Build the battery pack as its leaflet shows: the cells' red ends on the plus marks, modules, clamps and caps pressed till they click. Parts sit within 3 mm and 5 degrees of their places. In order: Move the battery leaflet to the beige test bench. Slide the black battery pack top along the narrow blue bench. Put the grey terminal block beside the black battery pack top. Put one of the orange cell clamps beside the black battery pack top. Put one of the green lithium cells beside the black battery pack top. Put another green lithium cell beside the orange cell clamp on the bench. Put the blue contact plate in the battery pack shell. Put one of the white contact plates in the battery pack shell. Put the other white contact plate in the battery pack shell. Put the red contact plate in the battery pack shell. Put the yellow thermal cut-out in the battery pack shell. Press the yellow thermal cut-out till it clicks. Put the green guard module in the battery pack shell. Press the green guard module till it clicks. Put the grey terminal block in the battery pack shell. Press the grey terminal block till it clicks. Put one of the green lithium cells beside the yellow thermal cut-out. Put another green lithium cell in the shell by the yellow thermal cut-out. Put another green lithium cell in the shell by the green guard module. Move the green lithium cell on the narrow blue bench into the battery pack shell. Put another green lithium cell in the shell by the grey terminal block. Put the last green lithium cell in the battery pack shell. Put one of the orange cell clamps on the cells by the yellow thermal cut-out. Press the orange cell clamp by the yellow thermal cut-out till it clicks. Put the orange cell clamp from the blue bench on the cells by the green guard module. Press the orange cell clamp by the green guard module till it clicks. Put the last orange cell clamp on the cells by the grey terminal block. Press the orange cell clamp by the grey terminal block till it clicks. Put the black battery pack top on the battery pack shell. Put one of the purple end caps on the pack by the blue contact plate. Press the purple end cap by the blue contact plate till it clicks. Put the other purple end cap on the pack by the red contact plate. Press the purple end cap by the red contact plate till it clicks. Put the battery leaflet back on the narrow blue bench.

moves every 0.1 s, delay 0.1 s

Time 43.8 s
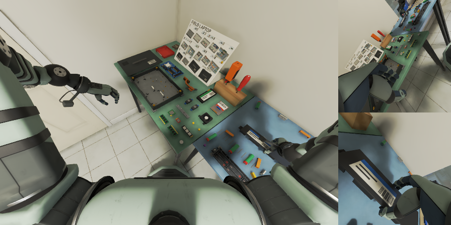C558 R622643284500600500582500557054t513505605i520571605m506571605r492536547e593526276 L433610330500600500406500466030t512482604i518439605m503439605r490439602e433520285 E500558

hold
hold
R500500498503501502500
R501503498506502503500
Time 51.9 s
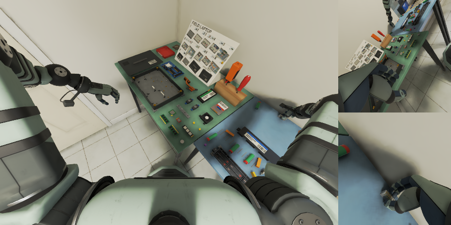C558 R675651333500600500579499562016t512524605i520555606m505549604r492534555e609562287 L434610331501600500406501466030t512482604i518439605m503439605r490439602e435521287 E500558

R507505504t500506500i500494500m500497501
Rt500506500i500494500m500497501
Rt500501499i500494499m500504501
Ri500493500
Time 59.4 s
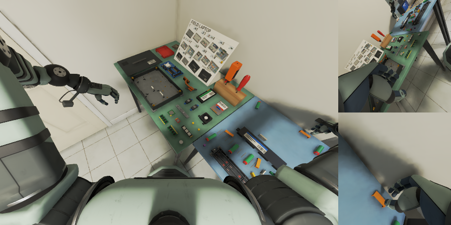C558 R690643305499600500580501560015t512526605i520553605m505553605r492534555e617555268 L432610330500600500406500466030t512482604i518439605m503439605r490439602e432520285 E500558

hold
R499499500
hold
R499500499t500499500i500501500m500501500
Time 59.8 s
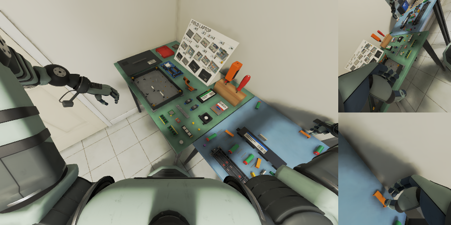C558 R691644305500600500580500560015t512526605i520553605m505553605r492534555e617556268 L432610330500600500406500466030t512482604i518439605m503439605r490439602e433520285 E500558

R499504499t500496500i500504500m500505500
R498509500501500500500i500504500
R499511500
R499511500501500499500
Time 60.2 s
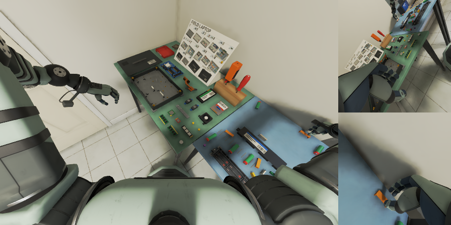C558 R690646305500600501580500560020t512523605i520556605m505555605r492534555e618557268 L432610330500600500406500466030t512482604i518439605m503439605r490439602e433520285 E500558

R500511500
R500510500m500503500
R500505500
hold
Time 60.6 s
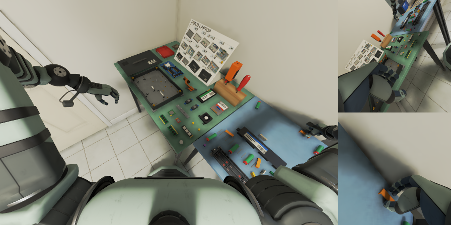C558 R691651305501600501580498560022t512522605i520557605m505555605r492534555e619561269 L433610330500600500406500466030t512482604i518439605m503439605r490439602e433520285 E500558

Rm500504501
hold
Rt501503500i500498500m500500501
R500499500t501506500i500495500m500496500
Rt500506500i500495500m500495500
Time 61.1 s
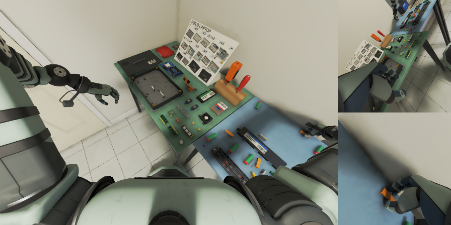C558 R691651305501600502580498560020t512523605i520556605m505556606r492534555e619561269 L433610330500600500406500466030t512482604i518439605m503439605r490439602e433520285 E500558

Rt500506500i500494500m500494500
Rt500506500i500494500m500495500
Rt500502500i500497500m500499500
R498499499t500506498i499498499m500498499
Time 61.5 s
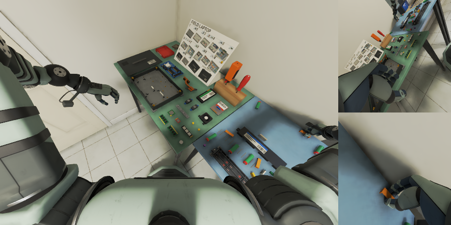C558 R691651305501600501580498560011t513527606i521550606m506551606r492534555e618561268 L432610330500600500406500466030t512482604i518439605m503439605r490439602e433520285 E500558

Rt501511496i499496498m499496497r500500497
hold
Rt501511497i499494499m500494498
Ri499494498r500500498
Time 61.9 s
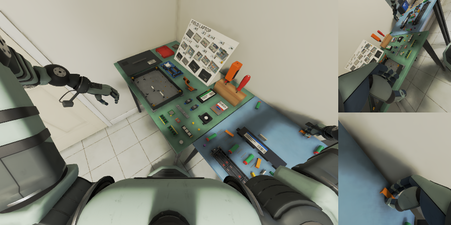C558 R690652305501600501580499560010t513528605i520551606m505551605r492534553e618561268 L432610330500600500406500466030t512482604i518439605m503439605r490439602e433520285 E500558

Rm500494498r500500498
hold
Rr500500498
R499497499
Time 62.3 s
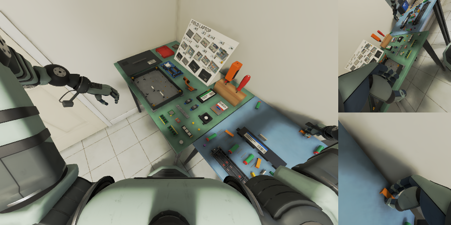C558 R690652305501600501580499560010t512528605i520550605m506550606r492534551e618561268 L432610330500600500406500466030t512482604i518439605m503439605r490439602e433520285 E500558

R499489499r500500498
R496480497
R487475491
R476476482500501500500r500501499
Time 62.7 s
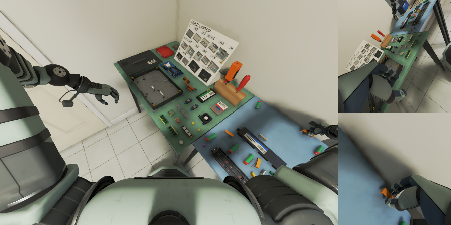C558 R689647305501600502580498560010t512528605i520550605m505550606r492534549e617558268 L432610330500600500406500466030t512482604i518439605m503439605r490439602e432520285 E500558

R464483473
R456492467500501501500
R452497465500502501500
R451499465r500501499
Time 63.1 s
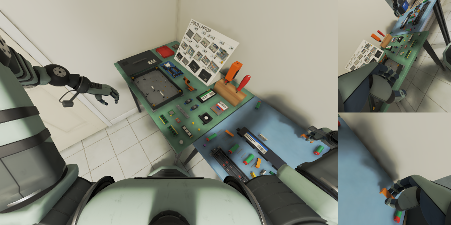C558 R674641294501600502581499559010t512528605i520550605m505550606r492535548e611542269 L432610330500600500406500466030t512482604i518439605m503439605r490439602e433520285 E500558

R452499465499501501500
R453499465499501501500
R458499470
R466501476500501500500
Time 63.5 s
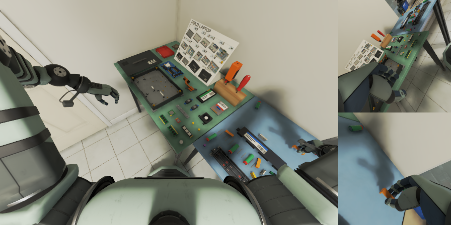C558 R654641280500600501582499557010t512528605i520550605m505550606r492536547e605532268 L433610330500600500406500466030t512482604i518439605m503439605r490439602e433520285 E500558

R480506485
R492510494
R498508498500500501500
hold
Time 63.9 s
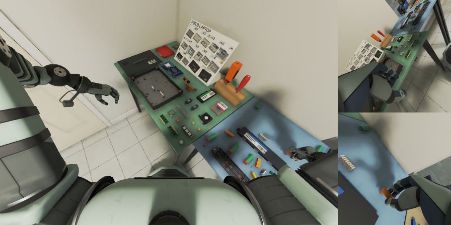C558 R647643275500600501582499557010t512528605i520550605m505550606r492536547e605531267 L433610330500600500406500466030t512482604i518439605m503439605r490439602e433520285 E500558

R499500499
hold
R499500499
R500505499499502499500
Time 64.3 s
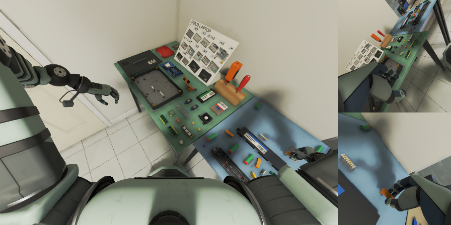C558 R647644275500600501582500557010t512528605i520550605m505550606r492536547e606532267 L433610330500600500406500466030t512482604i518439605m503439605r490439602e433520285 E500558

R500510499498504499500
R500512499498504499500
R500513499
R500513499
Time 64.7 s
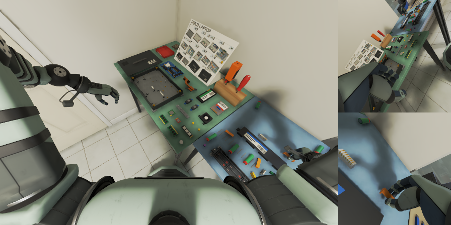C558 R647648275501600498585500553010t512528605i520550605m505550606r492536547e606534269 L433610330500600500406500466030t512482604i518439605m503439605r490439602e433520285 E500558

R499512499
R499508499t502512497i499496499
hold
hold
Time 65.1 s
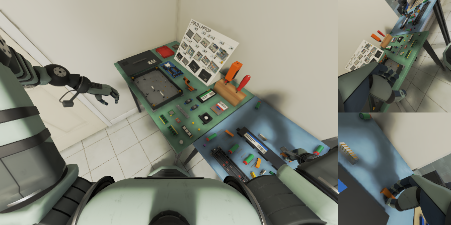C558 R647652275501600498585500553010t512528605i520550605m505550605r492536547e609538269 L433610330500600500406501466030t512482604i518439605m503439605r490439602e433520285 E500558

hold
Rt502509497i499496499m500496499
Rt501503500i500499500m500499500
Rt500499500i500501500m500501500
hold
Rt500499500i500501500
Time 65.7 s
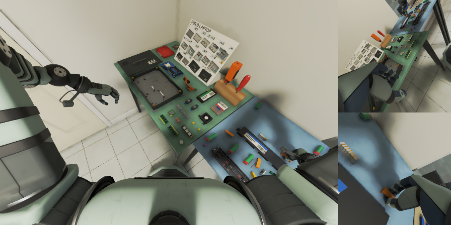C558 R648652275501600498585500553011t512528605i520551606m506551606r492536547e609538269 L433610330501600500406501466030t512482604i518439605m503439605r490439602e433520285 E500558

Rt500498500m500501500
R499501498t500496500i500503500m500503500
Rt500493500i500505500m500505500
Rt500493500i500505499m500503499
Rt500493500m500500499
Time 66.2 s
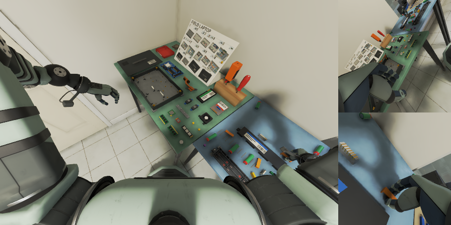C558 R647652275501600498585500553015t512526605i520553606m506555606r492536547e609538269 L433610330500600500406500466030t512482604i518439605m503439605r490439602e433520285 E500558

Rt500494501i500503500m500499500
Ri500499500
Rt500495501
Ri500498500
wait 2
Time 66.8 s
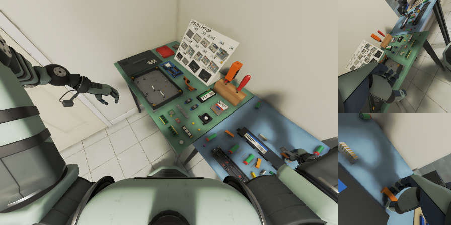C558 R648652275501600498585500553021t512522605i520556605m506555605r492536547e609538269 L433610330500600500406500466030t512482604i518439605m503439605r490439602e433520285 E500558

R499490499
R498479501500499500500
R498470511501494500500t500501500r500499503
R498469522500488500500t500504499r500498505
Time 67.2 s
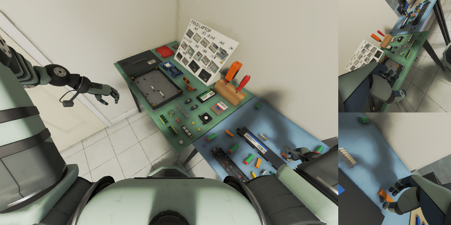C558 R647647275501600498584500554024t512518605i520555605m506555605r492536547e606535269 L432610330500600500406500466030t512482604i518439605m503439605r490439602e433520285 E500558

R499478539500481500500t500505499i500499500r500498505
R499490553500474500500r500499505
R499497561500470500500
R499499562500470501500r500500503
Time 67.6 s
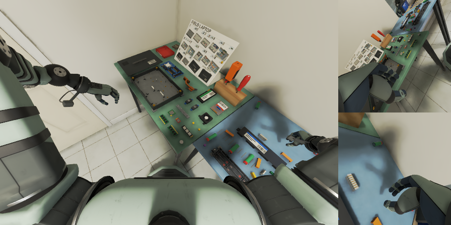C558 R647640294501600499564500577020t512523604i520555605m506555605r492533553e602530271 L433610330500600500406500466030t512482604i518439605m503439605r490439602e433520285 E500558

R498499562500470501500t500501500
R497499561501469500500
R497499561501469500500
R498499561501470500500
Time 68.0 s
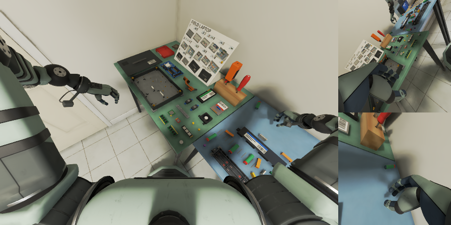C558 R647640320501600499524501597019t512524604i520554605m506555605r492533556e604538276 L433610330500600500406500466030t512482604i518439605m503439605r490439602e433520285 E500558

R498499557500473500500
R497499552500474500500e517544503
R497499543501479500500e519546499
R500498530502485500500e512542499
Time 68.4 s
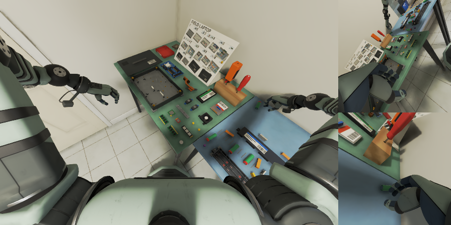C558 R646640344500600499485501599018t512524604i520554605m506555605r492534556e609553279 L433610330500600500406500466030t512482604i518439605m503439605r490439602e433520285 E500558

R499499522501489500500
R497500520501490500500
R499504514501493500500
R500509505
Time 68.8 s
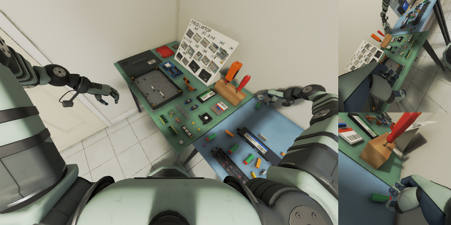C558 R646641354499600500469500595018t512524604i520554605m506555605r492534556e613572280 L432610330500600500406500466030t512482604i518439605m503439605r490439602e433520285 E500558

R499509500
R498504499
hold
hold
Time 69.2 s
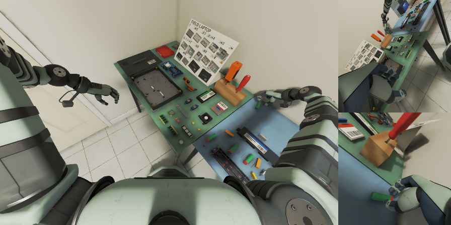C558 R646644355499600500468500595018t512524604i520554605m506555605r492534556e612579280 L432610330500600500406500466030t512482604i518439605m503439605r490439602e433520285 E500558

hold
hold
hold
R497498499
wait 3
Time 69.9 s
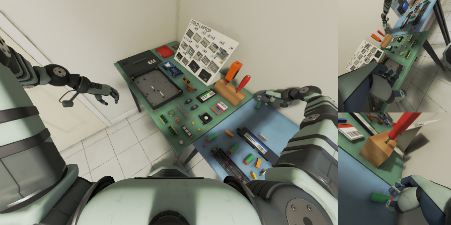C558 R646644355499600500468499595018t512524604i520554605m506555605r492534556e612579281 L432610330500600500406500466030t512482604i518439605m503439605r490439602e433520285 E500558

R498498498t500496500i500504500m500503500
Rt500493500i500508500m500507500
Rt500490500i500510500m500510500
Rt500491500i500509500m500509500
Ri500505500
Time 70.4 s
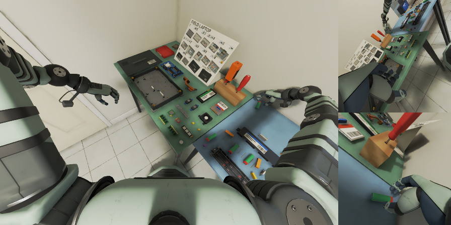C558 R646644355499600500468500595031t512518604i520562605m506561605r492534556e612578280 L432610330500600500406500466030t512482604i518439605m503439605r490439602e433520285 E500558

hold
hold
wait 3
R498502499
R498507501500501499500
